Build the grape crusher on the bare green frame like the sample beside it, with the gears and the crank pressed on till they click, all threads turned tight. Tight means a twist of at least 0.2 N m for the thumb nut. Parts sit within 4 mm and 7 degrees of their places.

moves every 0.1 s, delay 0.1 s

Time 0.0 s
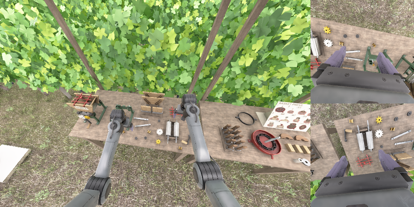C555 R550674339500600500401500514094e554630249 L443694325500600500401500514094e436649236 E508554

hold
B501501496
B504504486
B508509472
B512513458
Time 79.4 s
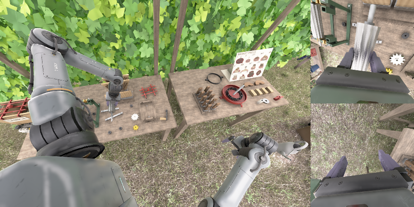C561 R616674266500600500445500584094e552630203 L410680345458590491588543520049e400557338 E557560

L446491496498500511500
L446494497498500511500
L446496496498500510500
L446496496498500510500
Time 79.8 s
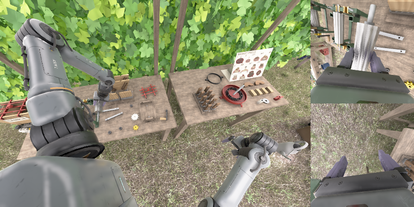C561 R616674266500600500445500584094e552630203 L386677343445582488580557518049e401551337 E557560

L445496497498500510500
L447497497498500510500
L451505497498501511500
L458515497498501511500
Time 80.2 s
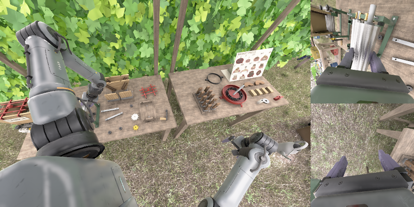C561 R616674266500600500445500584094e552630203 L362677341433573485571568516049e401553337 E557560

L472524497498500510500
L487527499499500508500
L497523500
L500515500
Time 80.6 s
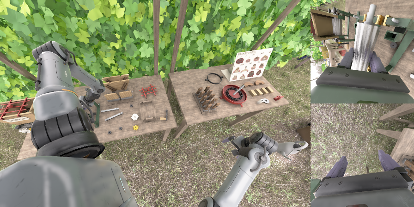C561 R616674266500600500445500584094e552630203 L349686340424563483561578513049e398571337 E557560

L500506501
L501501501500500501500
hold
hold
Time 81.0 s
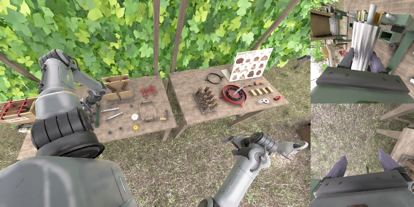C561 R616674266500600500445500584094e552630203 L349691340423562484560579513049e397576336 E557560

hold
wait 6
L499497502
hold
hold
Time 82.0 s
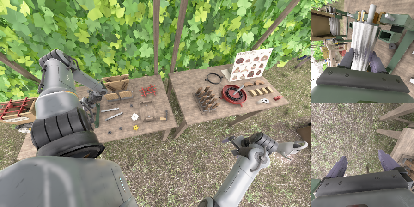C561 R616674266500600500445500584094e552630203 L349691340423562483560579513049e397576336 E557560

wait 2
L500500501
L500502501
L500503500
L500503500
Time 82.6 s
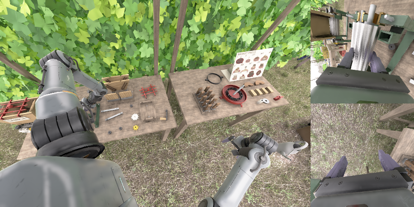C561 R616674266500600500445500584094e552630203 L349692340423562483560579513049e396577336 E557560

L500502501
L500502501
L500502501
L500503501
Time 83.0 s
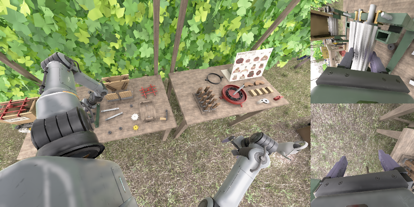C561 R616674266500600500445500584094e552630203 L349694340423562483560579513049e396579336 E557560

L500503501
L499503501
L500502501
L500502500
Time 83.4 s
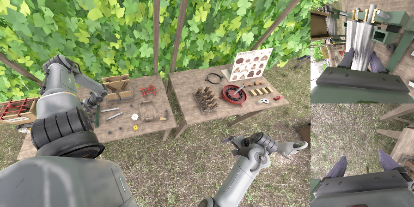C561 R616674266500600500445500584094e552630203 L349696340423562483560579513049e396582335 E557560

hold
L500500500
hold
hold
L500498500500500500500
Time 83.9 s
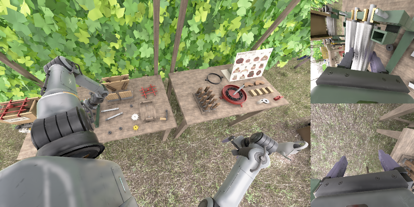C561 R616674266500600500445500584094e552630203 L349697340423561484560579514049e396583335 E557560

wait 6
L500498501
L500500501500500500510
L500500501500500500507
hold
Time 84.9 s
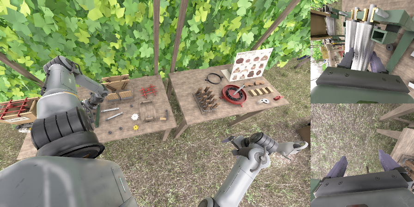C561 R616674266500600500445500584094e552630203 L349697340423562484560579514049e396583335 E557560

L500500500
hold
hold
hold
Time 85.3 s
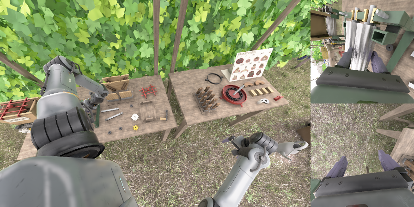C561 R616674266500600500445500584094e552630203 L349697340423562484560579514056e396583335 E557560

hold
hold
hold
hold
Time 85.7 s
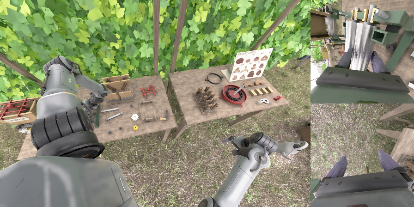C561 R616674266500600500445500584094e552630203 L349697340423562484560579514056e396583335 E557560

L501500499
hold
hold
L502499501
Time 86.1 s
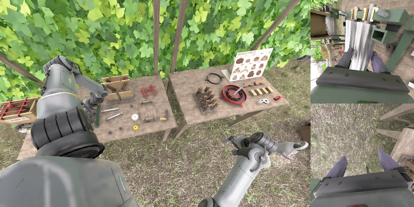C561 R616674266500600500445500584094e552630203 L349697340423562484560579514056e396583335 E557560

L510493502
L519488503500498499497
L527490503505490497500
L531495500510482495500
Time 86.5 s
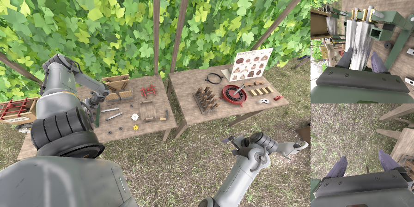C561 R616674266500600500445500584094e552630203 L353694340423562483560578514056e397580336 E557560

L531500497513477493500
L531504497515475493496
L530507497515475494500
L530509498516475496500
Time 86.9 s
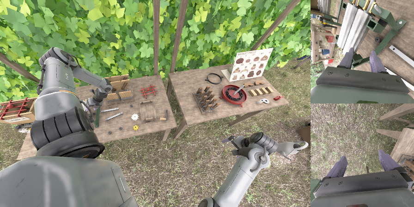C561 R616674266500600500445500584094e552630203 L367694340436573474557567548049e398574337 E557560

L529511498516475498500
L528513498517474499496
L527515498517474500500
L526515499517475501500
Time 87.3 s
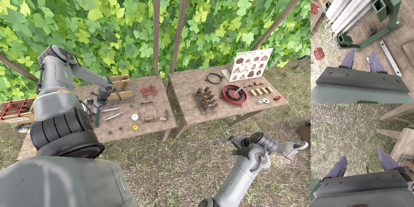C561 R616674266500600500445500584094e552630203 L380698339450582471534549580045e398573337 E557560

L524516500516475504500
L523517500515475507495
L522518499515475508500
L521519498515475509500
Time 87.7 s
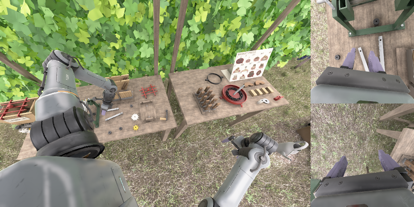C561 R616674266500600500445500584094e552630203 L391705339455586474497528596040e398579337 E557560

L520519499514475509500
L518518499513477508500
L512517500509485505500
L506516500504493503497
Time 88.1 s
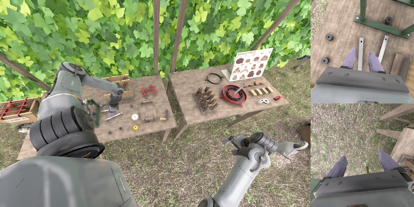C561 R616674266500600500445500584094e552630203 L399713339454585475463507593040e400592335 E557560

L502510500502497501497
L501503499501499500497
L500499500500500500497
hold
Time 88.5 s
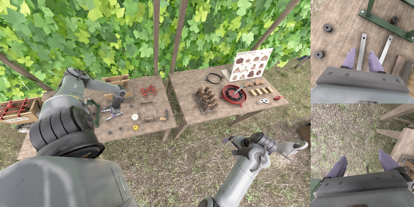C561 R616674266500600500445500584094e552630203 L401718338453585475453500588040e401597334 E557560

L500500500
hold
hold
L500510501
L500519501500500500489
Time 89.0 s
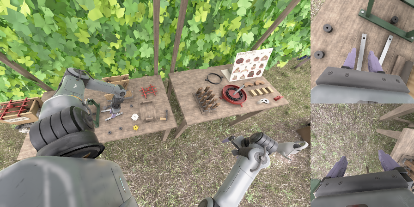C561 R616674266500600500445500584094e552630203 L401718338453585475453500588037e401597334 E557560

L501521499
L500517499
L500510500
hold
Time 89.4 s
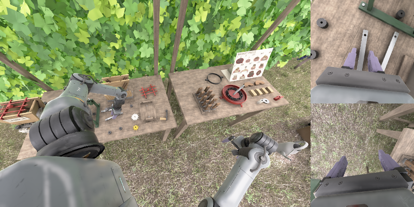C561 R616674266500600500445500584094e552630203 L401725339453585475453500588037e404605331 E557560

hold
L500500500500500500474
hold
hold
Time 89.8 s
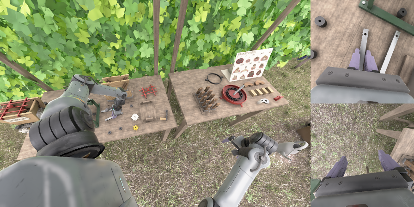C561 R616674266500600500445500584094e552630203 L401727339453585475453500588015e404606331 E557560

hold
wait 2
L498489499500501500500
L496476499
L490464498500502500500
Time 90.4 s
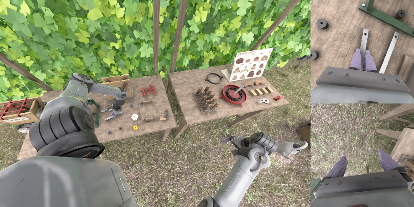C561 R616674266500600500445500584094e552630203 L401725338453585475454500589015e403604332 E557560

L485457495500504500500
L483453494500504500500
L483453494499504500500
L483452494499504500500
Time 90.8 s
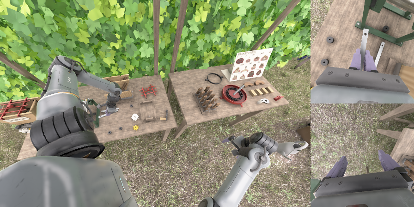C561 R616674266500600500445500584094e552630203 L395705336452585479459499591015e398583336 E557560

L482453493500504500500
L480455493500504500500
L476458491499504500500
L468468487499505500500e506457493
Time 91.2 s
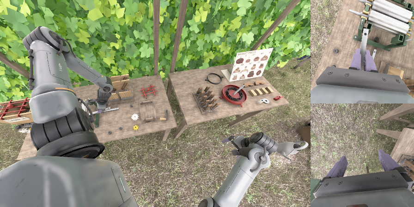C561 R616674266500600500445500584094e552630203 L386685333450585482465499594015e401557338 E557560

L459480484500505500500e504470493
L455491482500504500500
L454498482500504500500
L453504482500505500500
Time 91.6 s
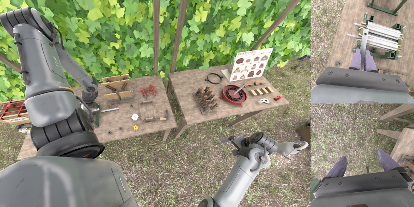C561 R616674266500600500445500584094e552630203 L371677327449585485471500596015e403543336 E557560

L454507482500504500500
L460507484500504500500
L469507488500503501500
L482510493
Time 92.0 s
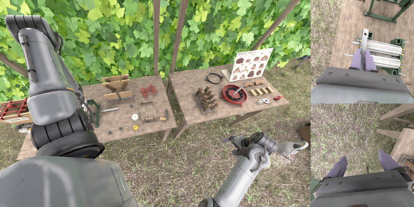C561 R616674266500600500445500584094e552630203 L350680318448585488478500597015e402546336 E557560

L493511497500501500500
L499507499
L500502500
hold
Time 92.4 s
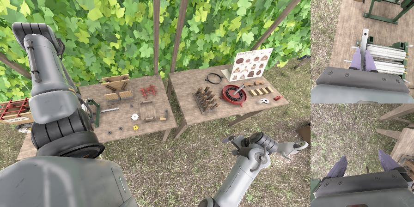C561 R616674266500600500445500584094e552630203 L347683317448585489479500598015e400551336 E557560

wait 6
L500501500
L501503500
L501504500
L500505501
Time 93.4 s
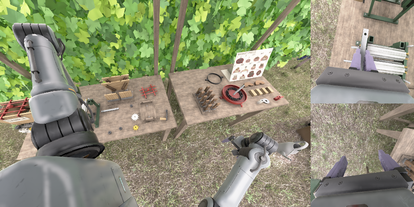C561 R616674266500600500445500584094e552630203 L347684317448585489479500598015e400552336 E557560

L500505501
L500505500
L500504500
L500504500
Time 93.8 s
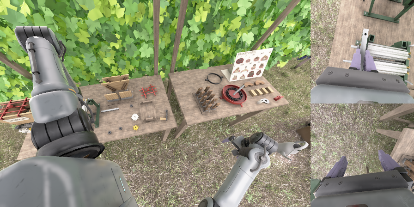C561 R616674266500600500445500584094e552630203 L347686317448585489479500598015e399554336 E557560

L500505500
L500505500
L500504500
L500504500
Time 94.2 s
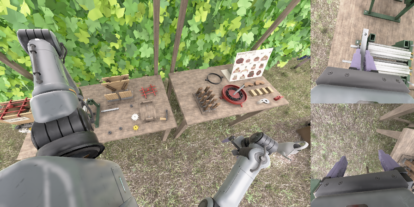C561 R616674266500600500445500584094e552630203 L347688317448585489479500598015e398556336 E557560

L500505500
L500505500
L500503500
L500501500
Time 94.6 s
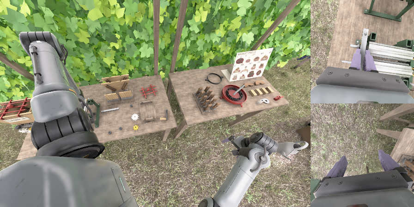C561 R616674266500600500445500584094e552630203 L347691317448585489479500598015e398558336 E557560

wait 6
L500500500500500500510
L500500500500500500506
hold
hold
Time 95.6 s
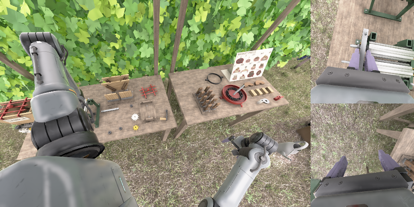C561 R616674266500600500445500584094e552630203 L347691317448585489479500598025e398558336 E557560

hold
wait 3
L502489502
L506480506500499501500
L518483518500499502500
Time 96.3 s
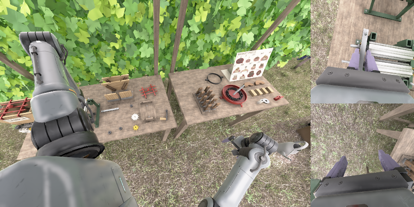C561 R616674266500600500445500584094e552630203 L347689317448585489479500598021e398556336 E557560

L530493528499500502503
L536501533499500503500
L535507533499500503500
L534514532499500503500
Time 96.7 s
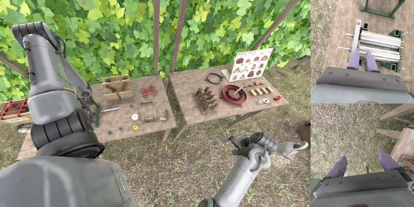C561 R616674266500600500445500584094e552630203 L358685328445583488478500598021e400552336 E557560

L532521530500500503504
L531526529500500503500
L529530527499500503500
L527533525499500503500
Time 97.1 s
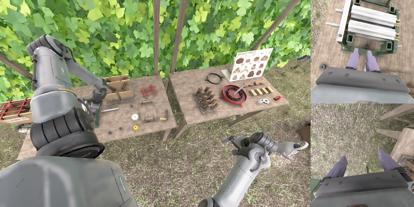C561 R616674266500600500445500584094e552630203 L372693342442580487478500598025e398566337 E557560

L524535523500500503500
L523535522500500503500
L521533519500501503503
L513528512
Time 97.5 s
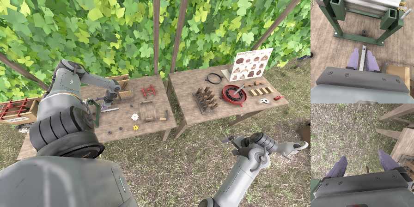C561 R616674266500600500445500584094e552630203 L383708352439578485477500597025e400591335 E557560

L505522505
L500511502
L500503501
hold
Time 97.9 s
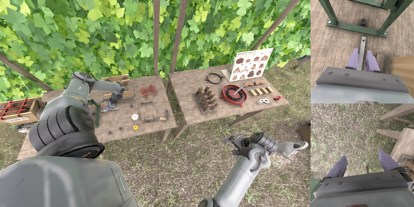C561 R616674266500600500445500584094e552630203 L387717355437577486478500598026e406603333 E557560

L500500500500500500500
hold
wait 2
L499510500
L499519500
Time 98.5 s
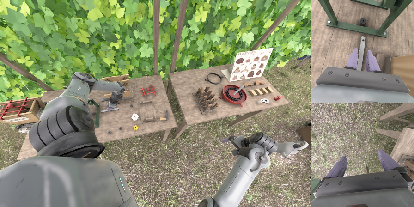C561 R616674266500600500445500584094e552630203 L387717355437577486478500598028e406603333 E557560

L501521500
L501517501
L500510501
hold
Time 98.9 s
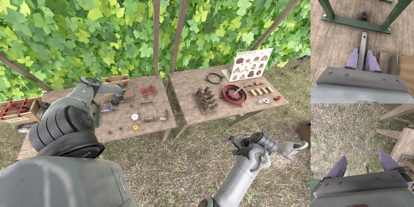C561 R616674266500600500445500584094e552630203 L387725355437577486478500598028e410611331 E557560

hold
L500499500500500500472
hold
L500500500
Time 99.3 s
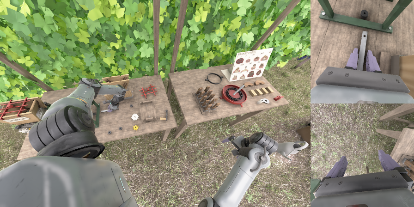C561 R616674266500600500445500584094e552630203 L387726355437577486478500598028e410611331 E557560

hold
hold
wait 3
L500491500
L500482500
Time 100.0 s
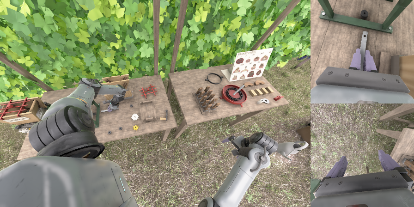C561 R616674266500600500445500584094e552630203 L387726356437577486478500598015e410611331 E557560

L499477501
L499477500
L499475500
L498473500
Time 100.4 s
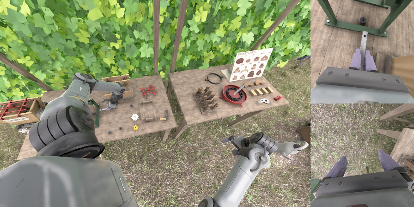C561 R616674266500600500445500584094e552630203 L387719356437577486478500598015e406603333 E557560

L495464501
L493456501
L491451501
L490450501
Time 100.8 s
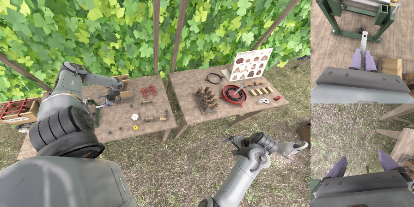C561 R616674266500600500445500584094e552630203 L385702356437577487479500598015e400588336 E557560

L485453502
L477458503
L465469504
L456481505
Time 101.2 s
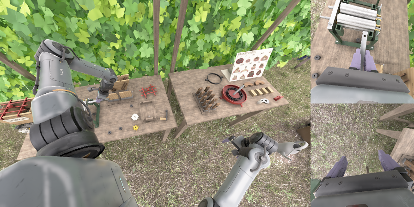C561 R616674266500600500445500584094e552630203 L378682356437577486478500598015e399565338 E557560

L451491505
L449497506
L449503506
L451506506
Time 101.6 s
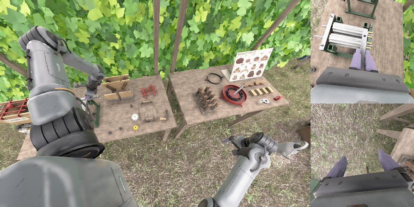C561 R616674266500600500445500584094e552630203 L360677358437577486478500598015e399556337 E557560

L458508505
L467509504
L481511503
L492511501
